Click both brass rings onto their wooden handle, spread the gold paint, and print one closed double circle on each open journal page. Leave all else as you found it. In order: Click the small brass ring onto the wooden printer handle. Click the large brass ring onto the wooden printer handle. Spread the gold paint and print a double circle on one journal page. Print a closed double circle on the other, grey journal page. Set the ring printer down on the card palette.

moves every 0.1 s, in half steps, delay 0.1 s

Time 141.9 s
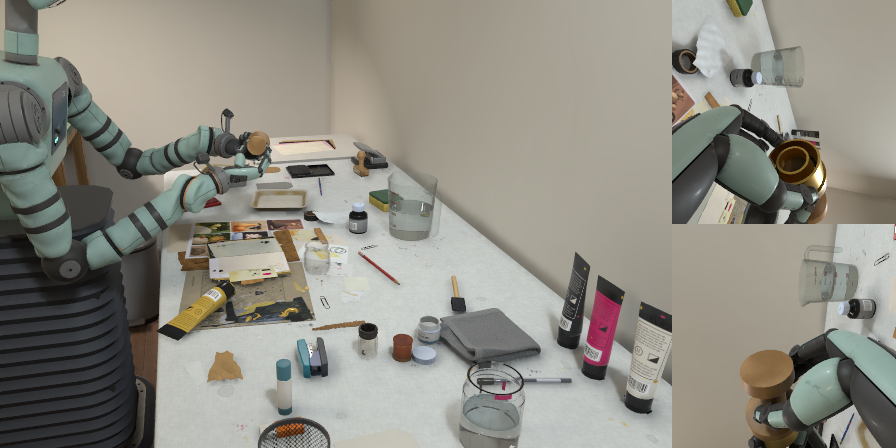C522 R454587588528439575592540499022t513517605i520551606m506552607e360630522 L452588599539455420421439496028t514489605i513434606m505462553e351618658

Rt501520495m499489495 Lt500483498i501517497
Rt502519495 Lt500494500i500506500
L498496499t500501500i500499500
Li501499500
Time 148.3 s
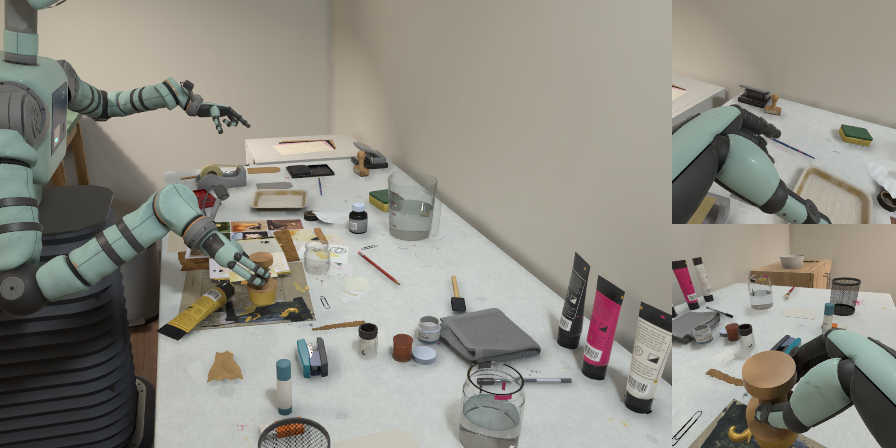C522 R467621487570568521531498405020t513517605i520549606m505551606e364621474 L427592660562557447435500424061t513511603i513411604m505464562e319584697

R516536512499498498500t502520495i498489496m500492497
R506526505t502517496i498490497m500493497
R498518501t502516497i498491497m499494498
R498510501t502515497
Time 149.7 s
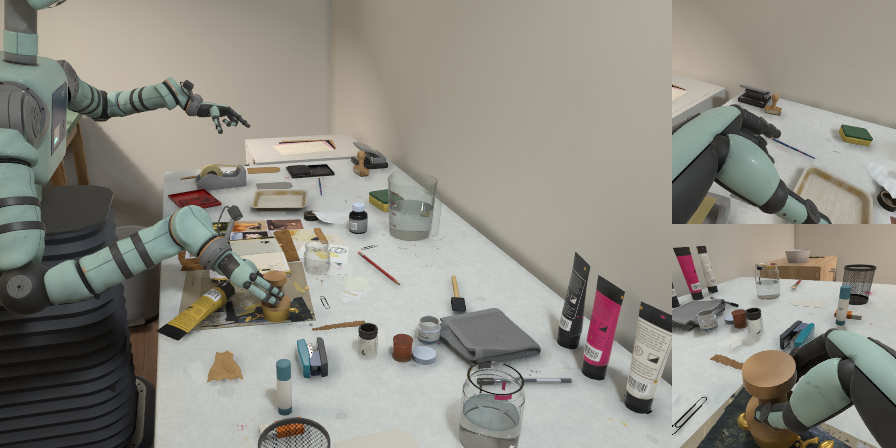C522 R473630487571568522532497405020t514517605i520549606m506550606e367620473 L427592660562557447435500424061t513511603i513411604m505464562e319584697

R532498489t501518496m499494498
R533498499t500515496i498492497m499495498
R531500512t500516496
R527500521t501518496i498491497m500494498
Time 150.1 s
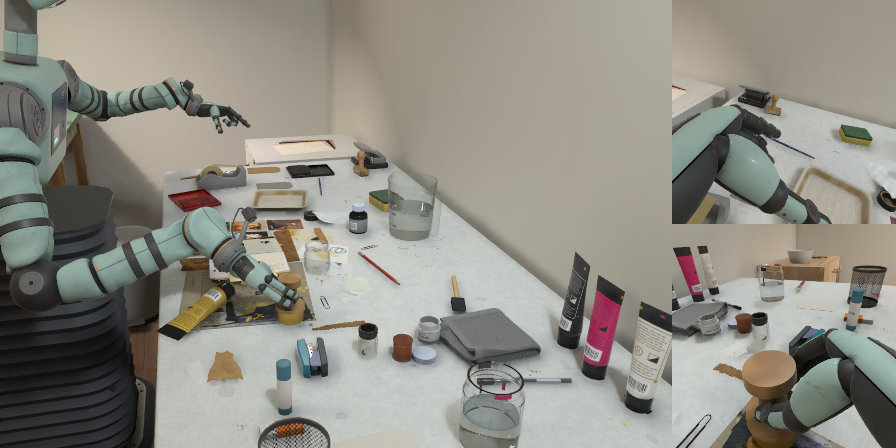C522 R480630487571568522532497405020t513517605i520549606m505551606e373619475 L427592660562557447435500424061t513511603i513411604m505464562e319584697

R519500528t501520495i498490496m500493497e526500519
R510500535i498489496e520502519
R498500536m499492497
R487500535
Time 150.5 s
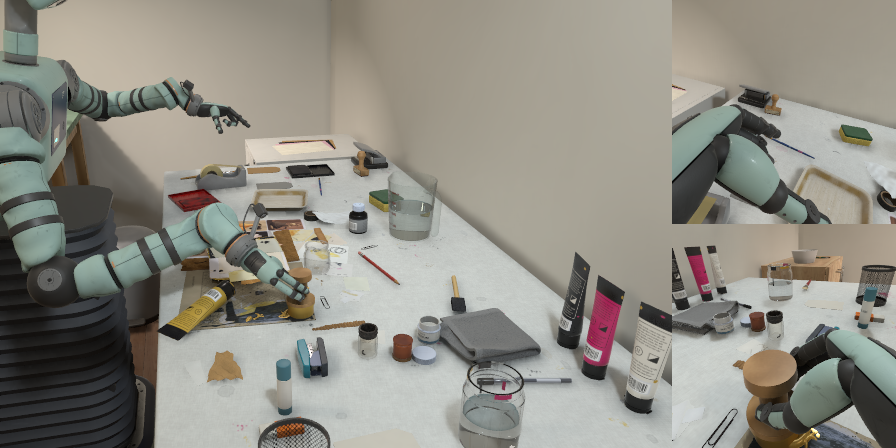C522 R483630493571568521531497405020t513518604i519550606m506551606e377620479 L427592660562557447435500424061t513511603i513411604m505464562e319584697

R477500530
R471500521
R465500510
R464500498
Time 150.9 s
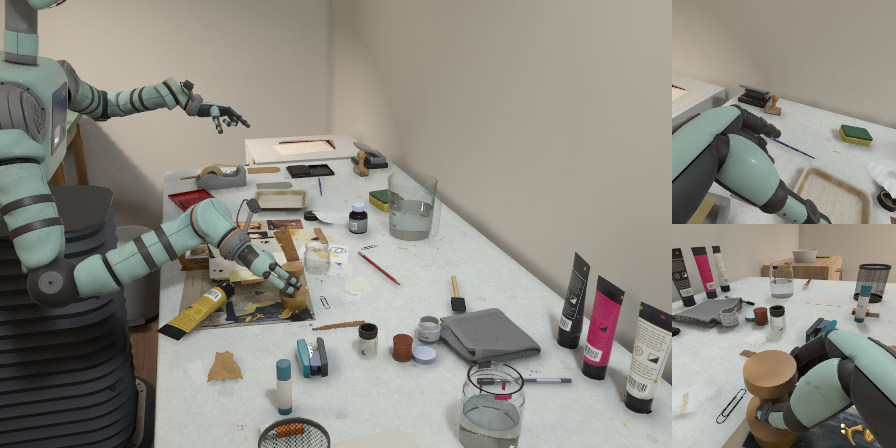C522 R478630498571567522532497405020t513518604i519550606m505551606e375622482 L427592660562557447435500424061t513511603i513411604m505464562e319584697

R465500487e473502485
R469500478e473496479
R478500469e479494477
R487500464
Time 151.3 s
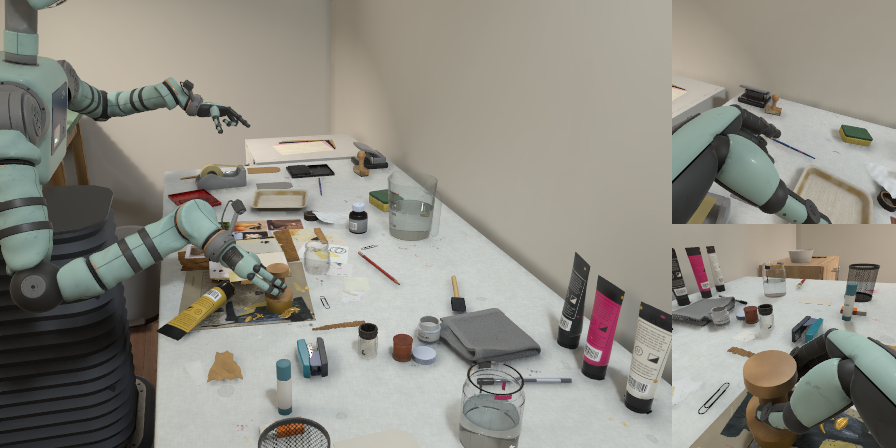C522 R471630494571567522532497405020t513518605i519550606m505551606e367622478 L427592660562557447435500424061t513511603i513411604m505464562e319584697

R500500465
R510500464
R521500471
R527500479
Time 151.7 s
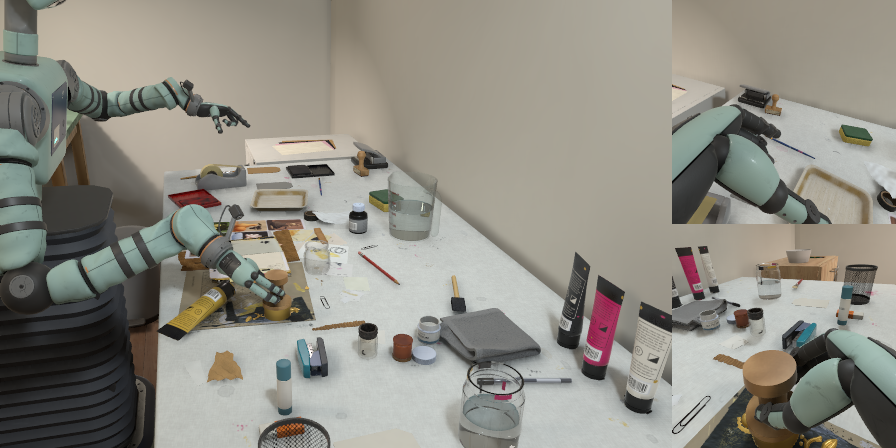C522 R473630488571567522532497405020t513517605i519549606m505550606e368621474 L427592660562557447435500424061t513511603i513411604m505464562e319584697

R533500492
R535500504e535492506
R528500517e532496511
R521500527e525502520
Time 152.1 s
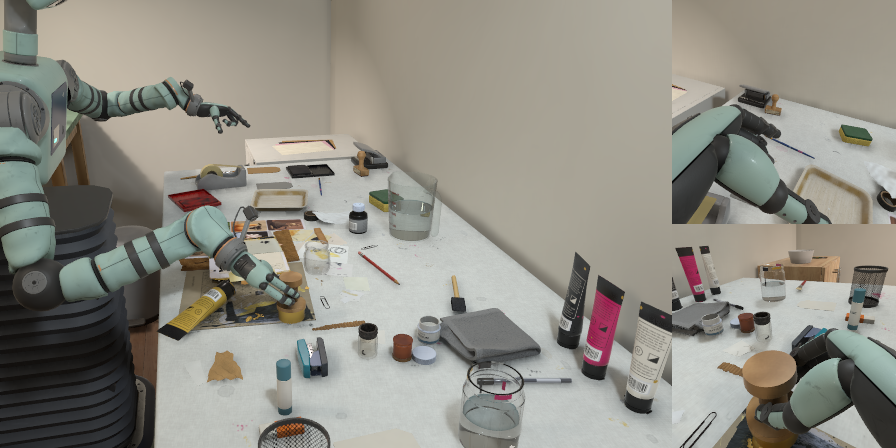C522 R480630488571568521532497405020t513518605i519549606m505550606e373619475 L427592660562557447435500424061t513511603i513411604m505464562e319584697

R508500533e515506523
R494500535
R481500528
R473500521
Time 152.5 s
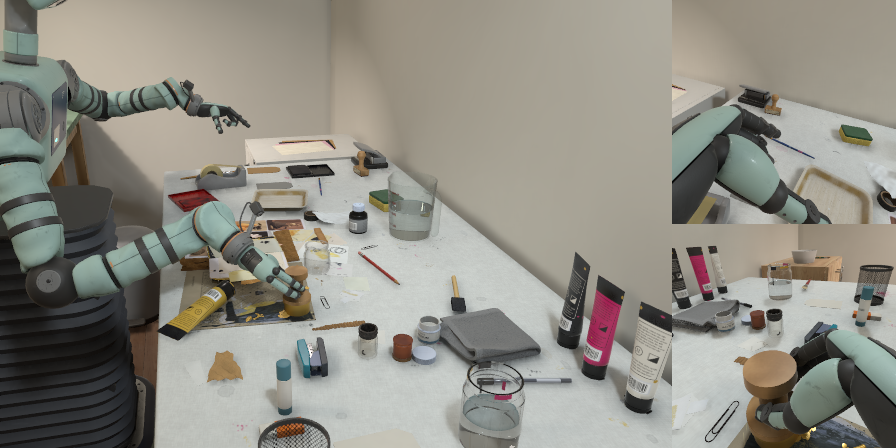C522 R481630495571567522532497405020t513518605i519549606m505551606e376620479 L427592660562557447435500424061t513511603i513411604m505464562e319584697

R467500508
R467500493
R473500479
R483498470e484492475
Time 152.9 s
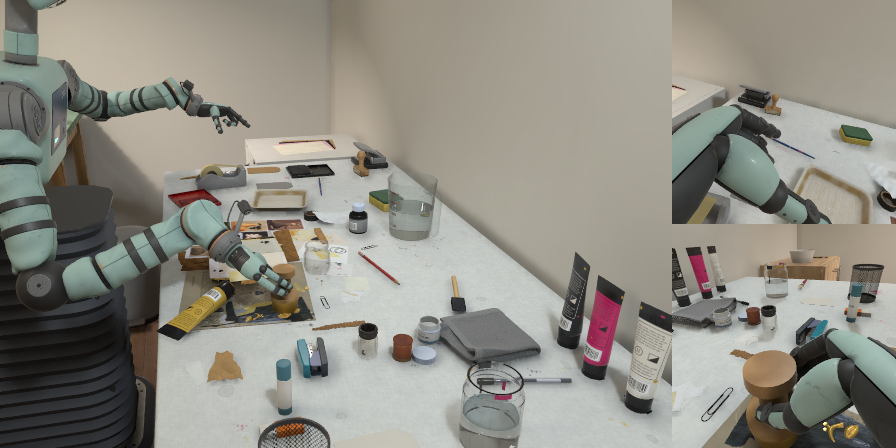C522 R474630495571567522532497405020t513518605i519549606m505551606e371623480 L427592660562557447435500424061t513511603i513411604m505464562e319584697

R491490476
R494480487t499517496i499490496m500494498
R481480499t500514497i499492497m500495498
R467488510
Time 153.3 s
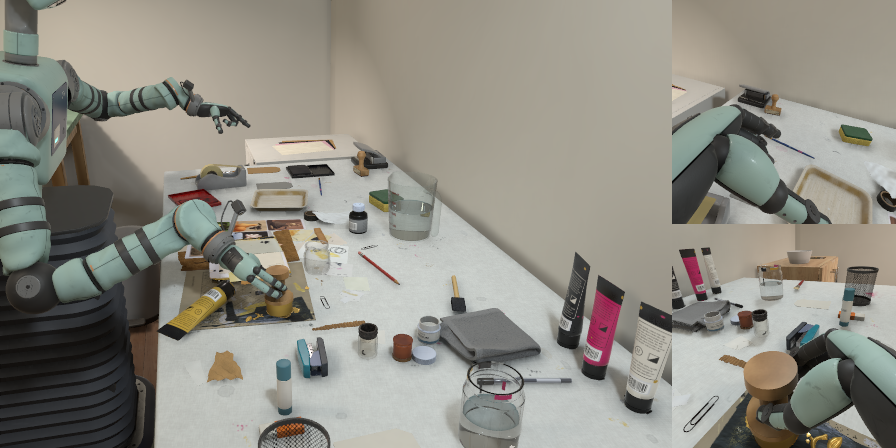C522 R472628491570568522532497405020t511518604i520549606m505551606e368621476 L427592660562557447435500424061t513511603i513411604m505464562e319584697

R466498512
R473506508t502515497
R485510504
R494514502e496498495
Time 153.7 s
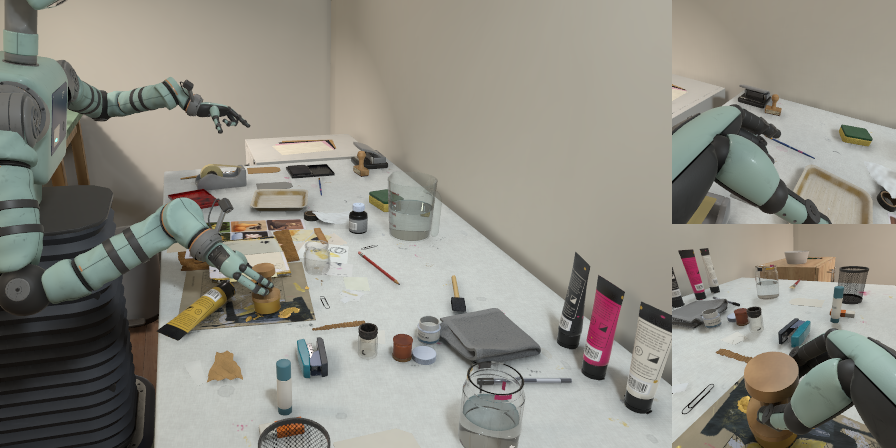C522 R466629493571567522532497405020t511517605i520549606m505551606e362623477 L427592660562557447435500424061t513511603i513411604m505464562e319584697

hold
Rt502515497i499491497
R499492498t502517496i498489496m500493497
R499484496t502519495m500492497
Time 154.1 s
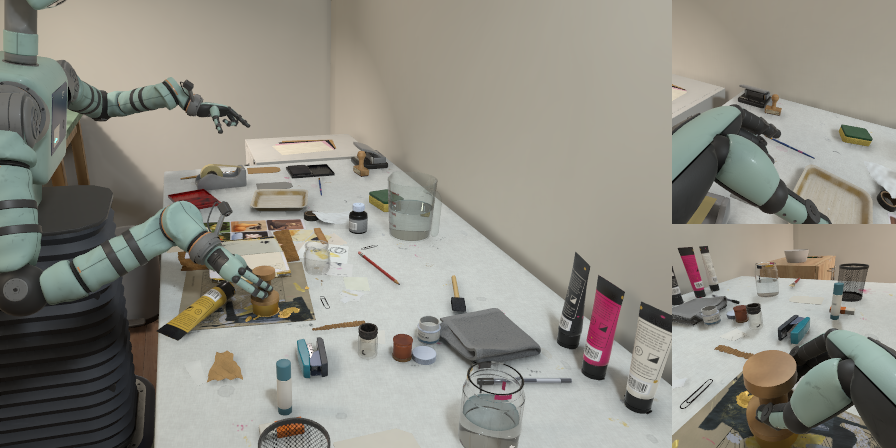C522 R466630493570568522532497405020t512518605i520550606m505551606e362623476 L427592660562557447435500424061t513511603i513411604m505464562e319584697

R496482487t502517496i498490496m500493497
R491486476t502514497i499491497m499494498
R490496474
R492506479500500500500
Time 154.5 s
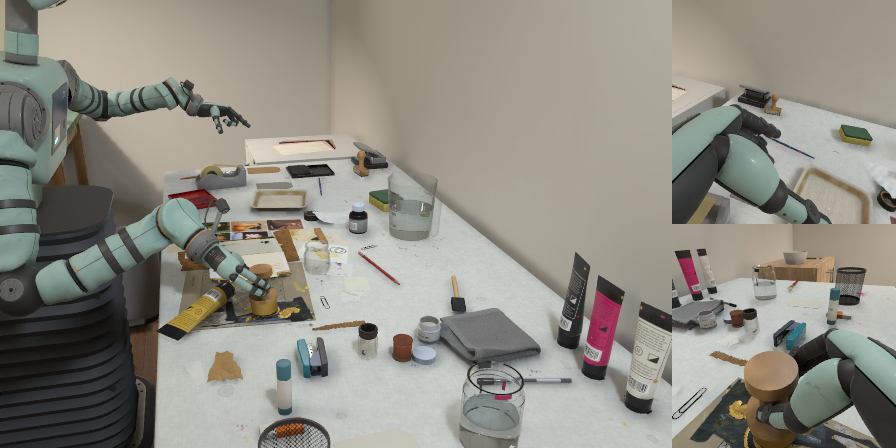C522 R465628490570568522532497405020t512518605i520549606m506551606e362622475 L427592660562557447435500424061t513511603i513411604m505464562e319584697

R494510487
R496510495 L498498501
R498506499
R498502501
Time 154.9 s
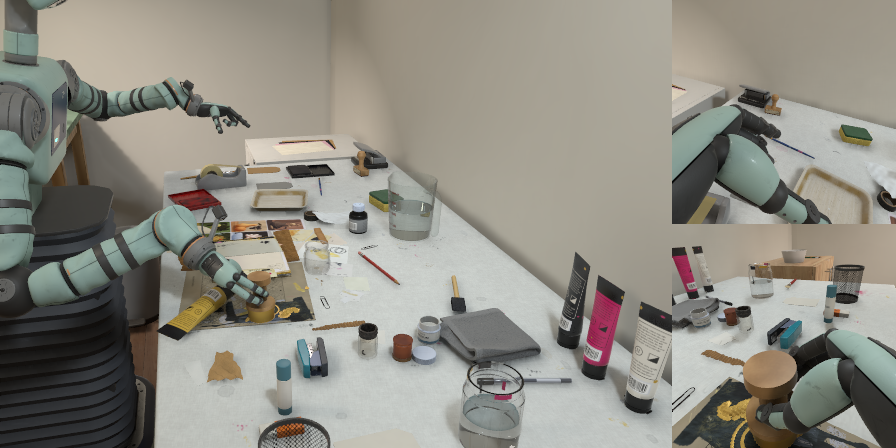C522 R464630488570568522532497405020t513518605i521550606m505551606e359622473 L427592660562557447435500424061t513511603i513411604m505464562e319584697

Rt502516496i498490496
Rt502518495m500493497
R499500498t502520495i497488496m500492497
R499500488
R498498478e496490480
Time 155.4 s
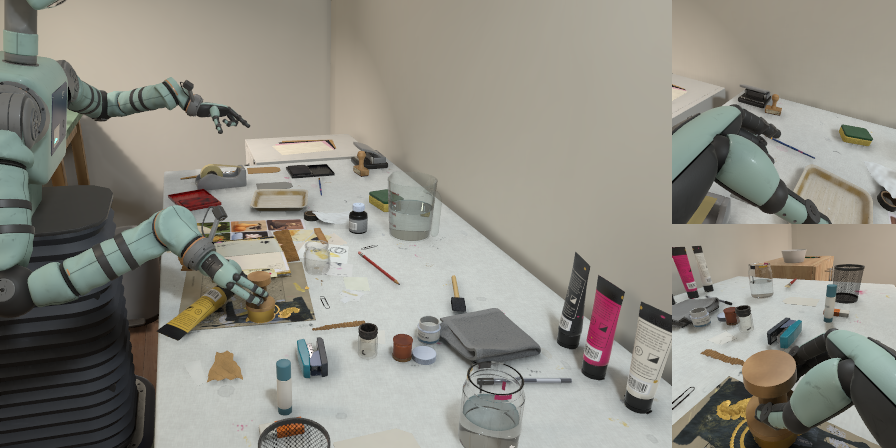C522 R464630487570568522532497405020t513518605i520549606m506550606e359622473 L427592660562557447435500424061t513511603i513411604m505464562e319584697

R488498472i498489495m499493497e487488477
R478498473t501517496i498490496m499494498e476490482
R469498486t500516496i498491496m499495498e470494490
R465500500t501517496i498490496e472500498
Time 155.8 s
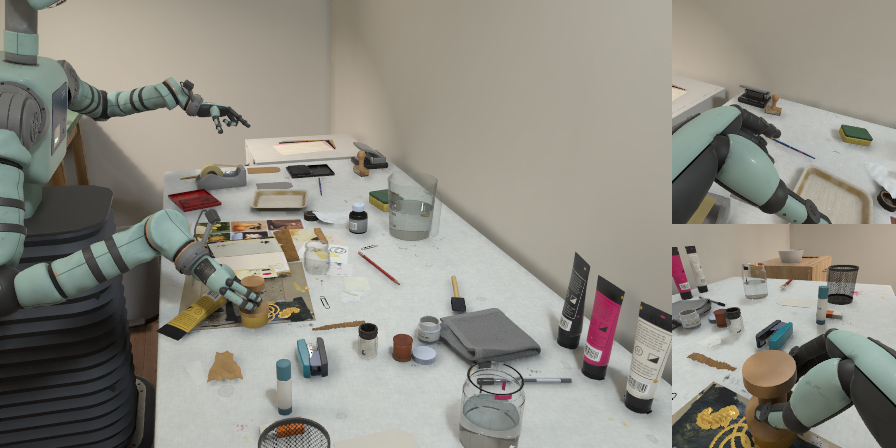C522 R460630482570568522532497405020t513517605i520549606m506551606e354619469 L427592660562557447435500424061t513511603i513411604m505464562e318584697

R471500515t501516497i498491497
R481500526t501517496i498490496m500494497
R493500533t501519495i497489495m500493497
R507500531i497488495m499492497
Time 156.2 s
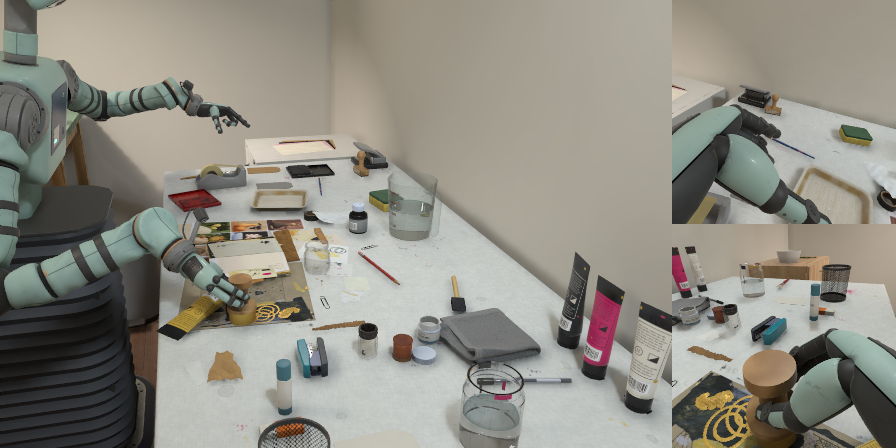C522 R456630487570568521532497405020t513518605i520550606m506551606e351621472 L427592660562557447435500424061t513511603i513411604m505464562e319584697

R522498525
R529498514e534502511
R531500499e533496499
R532500489e529494493
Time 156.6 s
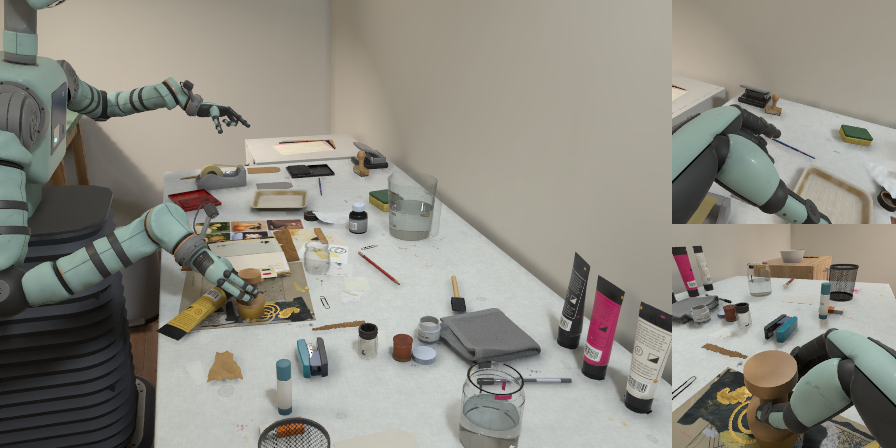C522 R462630490570568521532497405020t513518605i519549605m505550606e358622474 L427592660562557447435500424061t513511603i513411604m505464562e319584697

R530500489t501518495i499490496m500494498
R532500495t501520495i499489496m500494498
R532500497
R532500497
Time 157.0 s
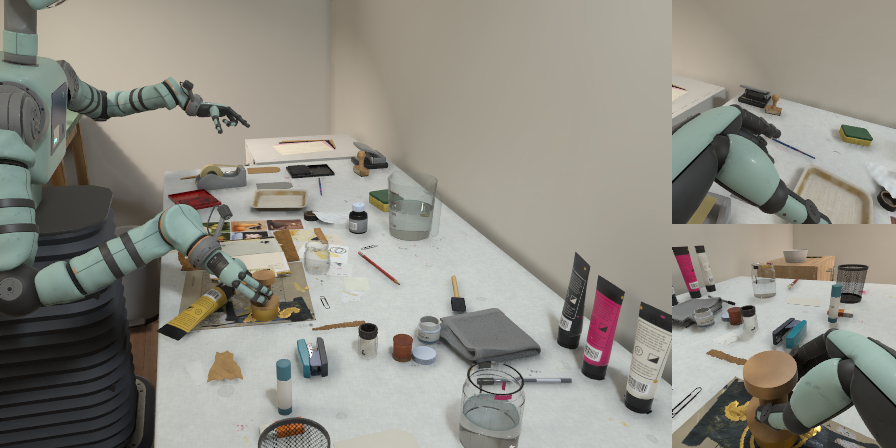C522 R468630489570568522532497405020t513517605i520549605m505550606e364622474 L427592660562557447435500424061t513511603i513411604m505464562e319584697

R530500487
R527500479
R530500483e527488492
R535500490e532488497
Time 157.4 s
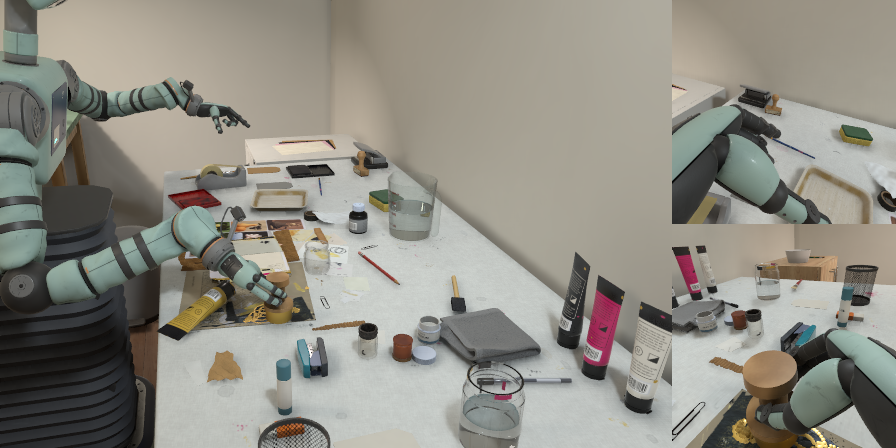C522 R475630486570568522532497405020t513517605i520549605m505550606e369620473 L427592660562557447435500424061t513511603i513411604m505464562e319584697

R534500503e533492507
R532500511
R527500521
R519500530
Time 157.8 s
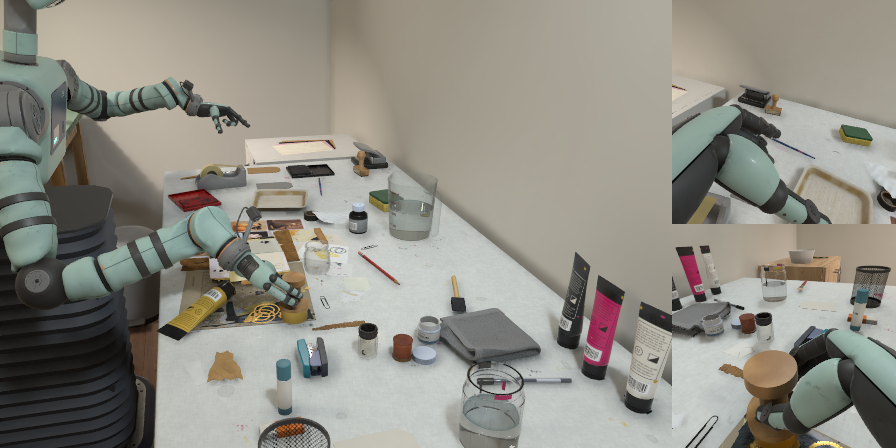C522 R481630487570568522532497405020t513517604i520549605m505550606e374619475 L427592660562557447435500424061t513511603i513411604m505464562e319584697

R508500535
R497500538
R485500536
R477500530e491510511
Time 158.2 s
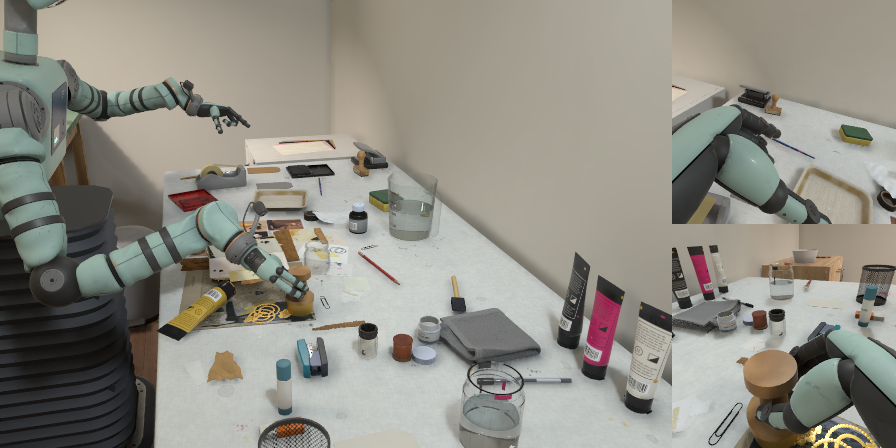C522 R482630496570568521532497405020t513518604i520549606m506551606e377621481 L427592660562557447435500424061t513511603i513411604m505464562e319584697

R470500519
R465500508
R463500496
R465500487
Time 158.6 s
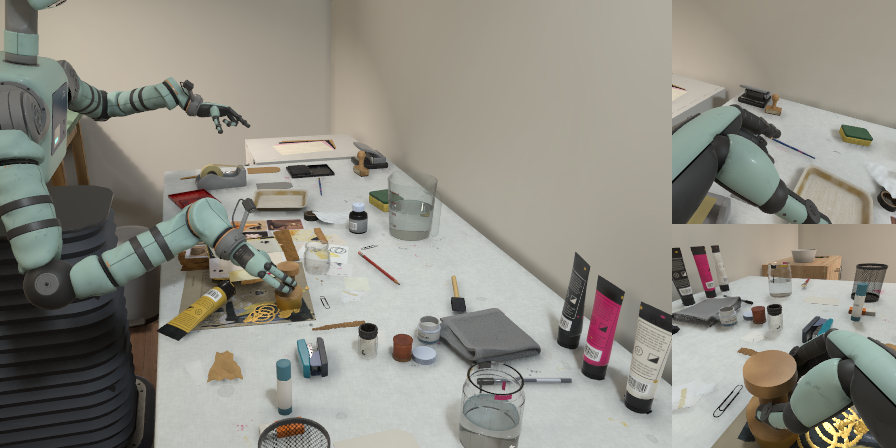C522 R476630498570568522532497405020t513518604i520549606m506551606e373623482 L427592660562557447435500424061t513511603i513411604m505464562e319584697

R470500477
R480500468
R491500463e490488472
R501500462e498486471
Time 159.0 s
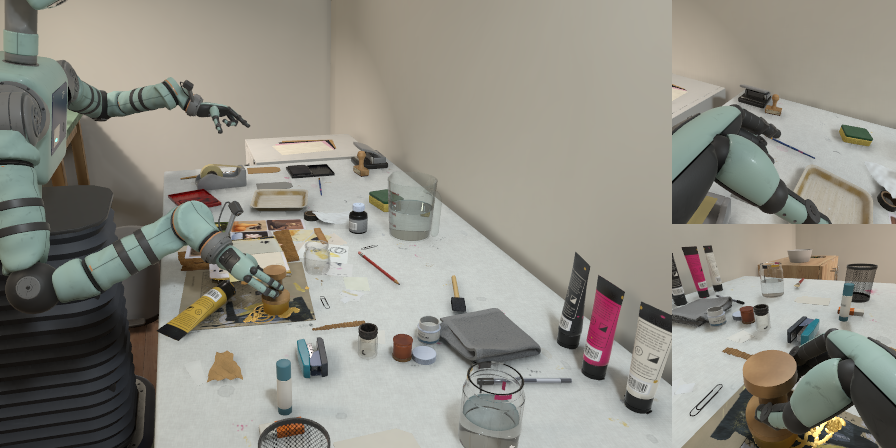C522 R471630493570568522532497405020t513518605i520549606m506551606e367623478 L427592660562557447435500424061t513511603i513411604m505464562e318584697

R513500465e506488479
R521500471e517488487
R530500481
R535500492
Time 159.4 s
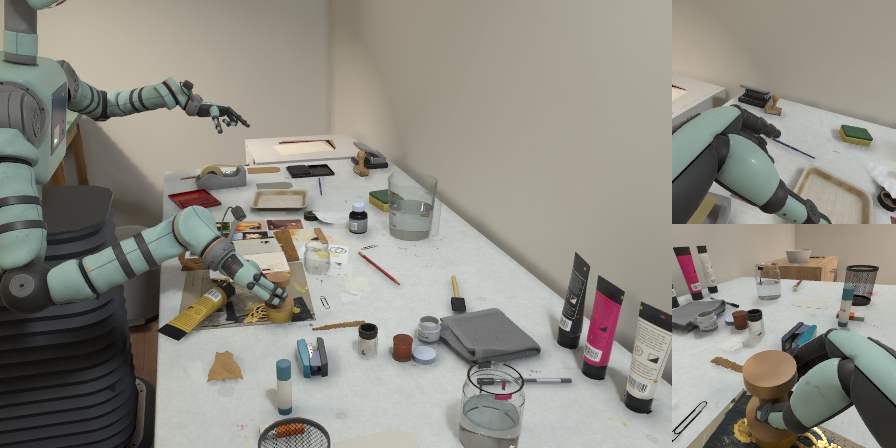C522 R474630487570568522532497405020t513518605i520549606m505550606e368620473 L427592660562557447435500424061t513511603i513411604m505464562e319584697

R533500507
R530500516
R521500527
R512500534
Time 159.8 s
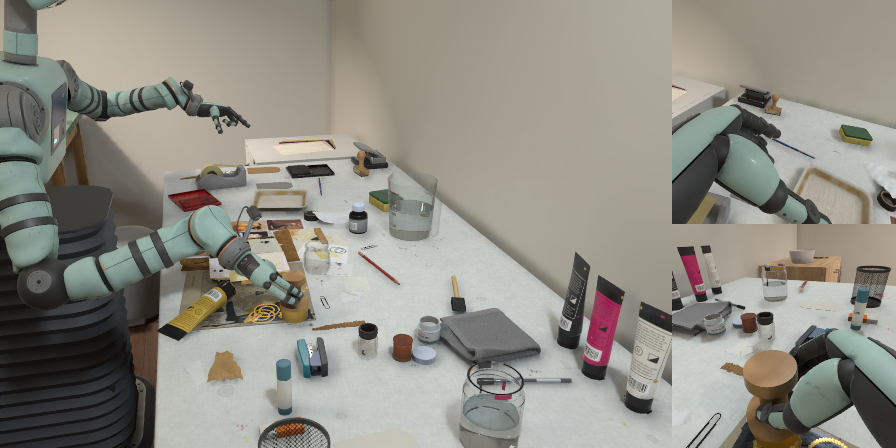C522 R481630489570568521532497405020t513518605i520549606m505551606e374619476 L427592660562557447435500424061t513511603i513411604m505464562e319584697

R498500536e509506518
R487500533
R476500524
R467500514
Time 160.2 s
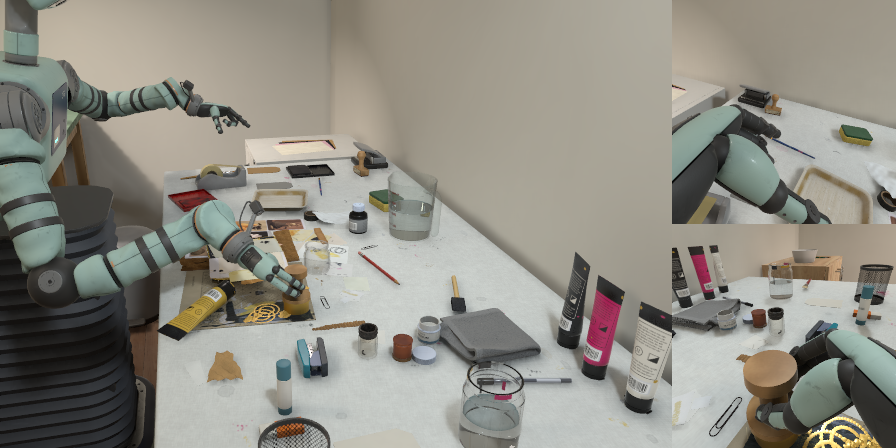C522 R480630496570568522532497405020t513518604i520549606m506551606e376621480 L427592660562557447435500424061t513511603i513411604m505464562e319584697

R465500500
R467500487
R476500476
R489500468e486490475
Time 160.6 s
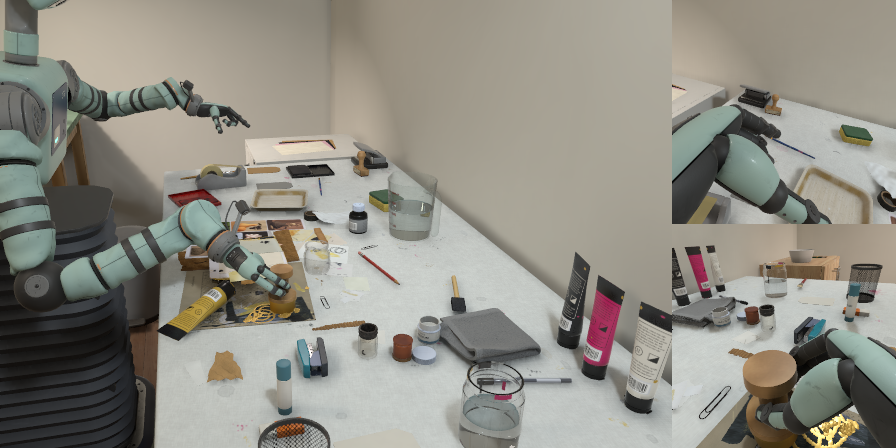C522 R473630495570568522532497405020t513518605i520549606m506551606e370623480 L427592660562557447435500424061t513511603i513411604m505464562e318584697

R504500465e501486477
R516500470e512488484
R524500483
R525500493
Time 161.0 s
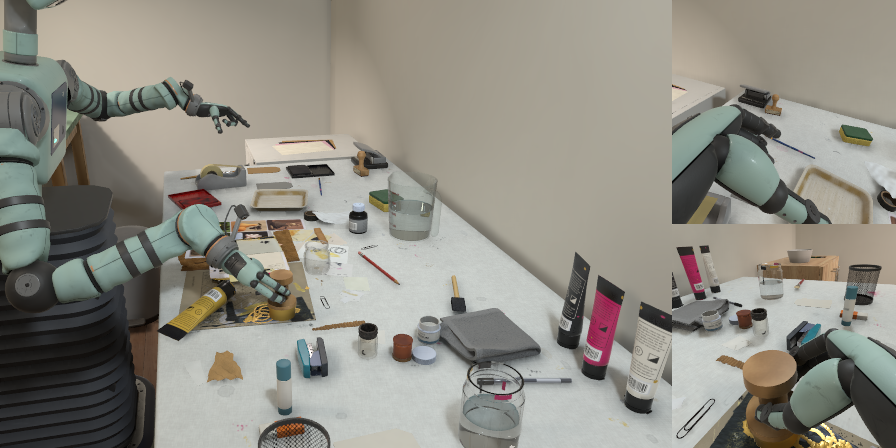C522 R476630489570568522532497405020t513518605i520549606m505551606e370620475 L427592660562557447435500424061t513511603i513411604m505464562e319584697

R516500497
hold
hold
hold
R500494500
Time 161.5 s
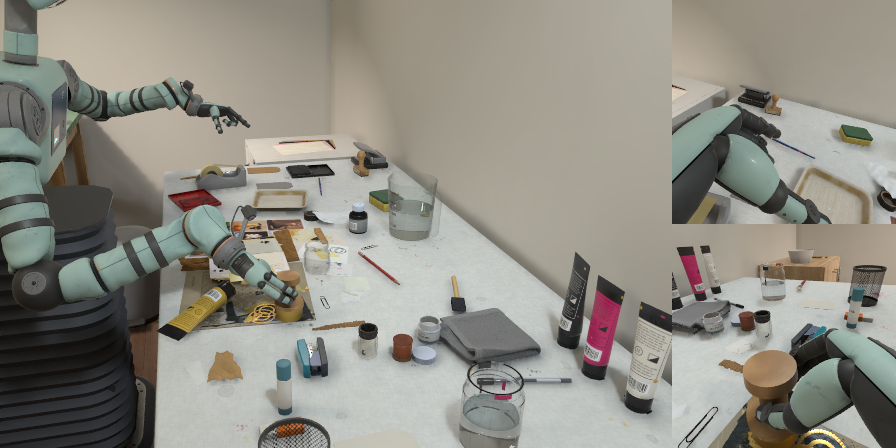C522 R478630488570568522532497405020t513518605i520549606m505551606e372620475 L427592660562557447435500424061t513511603i513411604m505464562e319584697

R500486500
R497472505500498500500t502517496i498490496m500494498
R491460513t502514497i498491497m500495498
R481456528500494500500e504500505
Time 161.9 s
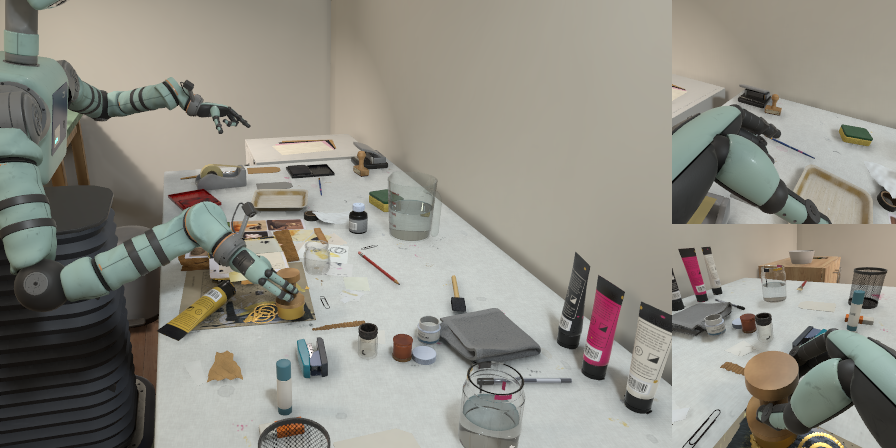C522 R478628489570568522532497405020t512518604i520549606m506551606e373620476 L427592660562557447435500424061t513511603i513411604m505464562e319584697

R474458545500490500500e500504508
R466470562500488500500t503516497e495510518
R461482574500486500500t503517496i498490496m499494498e490516524
R459490581500484500500t503516497i499491497e486516525
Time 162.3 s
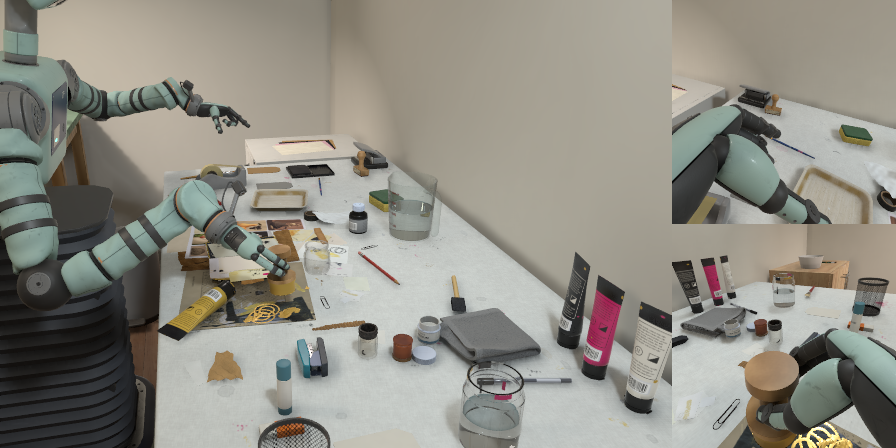C522 R473620499568568526538497408020t512517605i520549606m506551606e372621478 L427592660562557447435500424061t513511603i513411604m505464562e318584697

R456498584500482500500t503517496i499490496e485516527
R456500584502482499500t503519495i498489496m500493497e485516527
R456500584502484499500t503520495e488516529
R458500583500484500500e490514530
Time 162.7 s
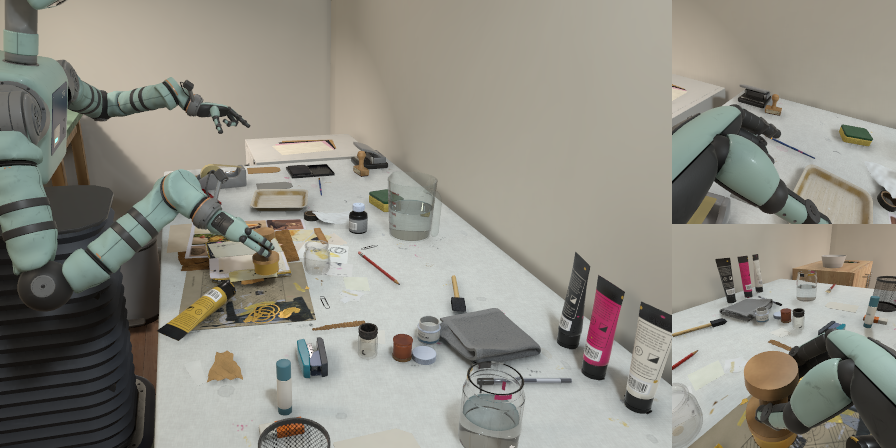C522 R463620517565568535550497413020t512517605i520549606m505551606e369625484 L427592660562557447435500424061t513511603i513411604m505464562e318584697

R460502576500484500500e489510528
R465508565500488500500e490508522
R473512550502490501500t503517496i498490496m500494498
R480510533t502516496i499491496m500495498
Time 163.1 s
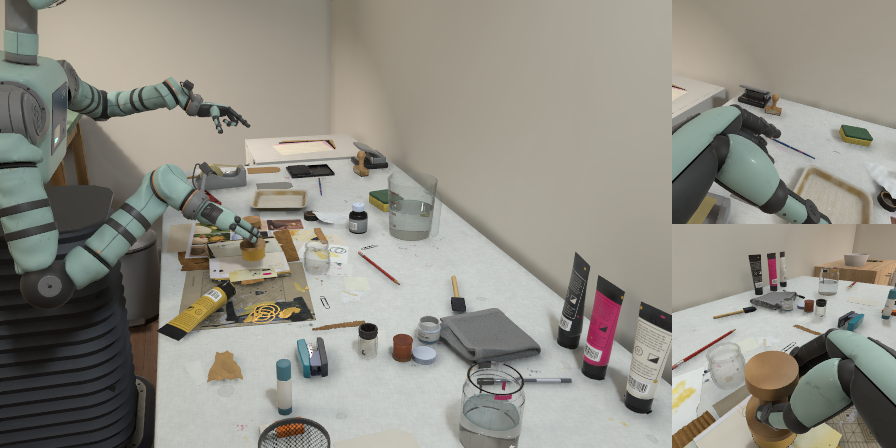C522 R454621536560568542559497419020t513518605i520549606m506551606e366628491 L427592660562557447435500424061t513511603i513411604m505464562e318584697

R489504520500496500500t502515497i499491497
R494500508
hold
hold
